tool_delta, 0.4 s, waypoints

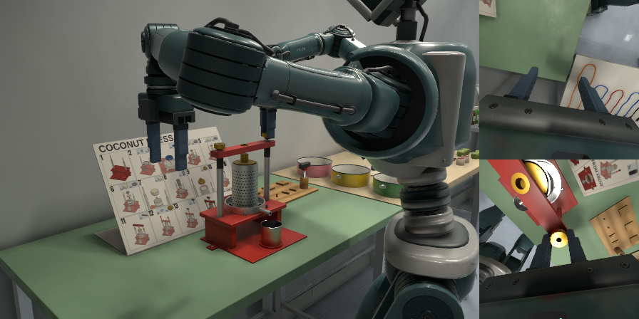R 78 208 1166, 0 100 0, -40 0 92, 27. L -133 183 755, 0 100 0, 70 0 -71, 70. Base. Camera 485, 0 24 97, 100 0 0

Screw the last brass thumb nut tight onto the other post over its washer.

R500500500500500603490 L500500500 B500500500
